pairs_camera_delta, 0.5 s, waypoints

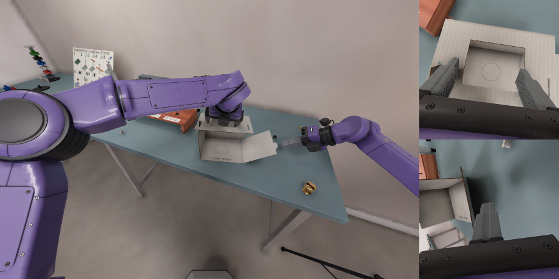R 313 19 592, -63 22 74, 70 58 42, 0. L 48 -70 542, -1 22 98, 99 14 -3, 94. Base. Head 0 42. Camera 480, 0 -74 -67

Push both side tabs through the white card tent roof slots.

R: position x=-52 y=+25 z=+4 rotation rx=+1.4 ry=+5.1 rz=-3.0 grip=+1 | L: position x=+0 y=+0 z=+1 rotation rx=+0.0 ry=+0.0 rz=-0.1 | base forward=+0 left=+0 turn_left=+0.0 | head pan=+0.0 tilt=-0.1
